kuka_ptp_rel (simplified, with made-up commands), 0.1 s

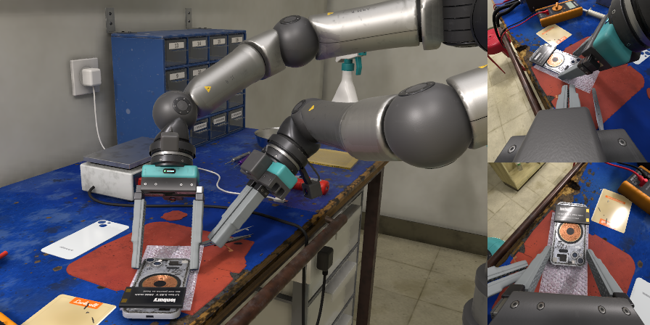R joints 80 35 -105 64 -55 47 -63, 536 -103 19, 16 55 -82, 96 -28 0, 70. L joints 68 -9 -99 80 25 -96 108, 455 -116 42, 70 19 -69, 27 -96 0, 2. Torso joints 179. Camera 612 569 367, -26 -92 -29, -96 27 1

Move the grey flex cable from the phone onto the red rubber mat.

R: PTP_REL {A1 -0.03, A2 0.01, A3 0.03, A4 -0.06, A5 0.04, A6 0.03, A7 -0.07}
R: GRIP(60.3)
L: PTP_REL {A1 -0.92, A2 -2.50, A3 -0.14, A4 -4.35, A5 -0.34, A6 1.09, A7 -0.14}
L: GRIP(0.0)
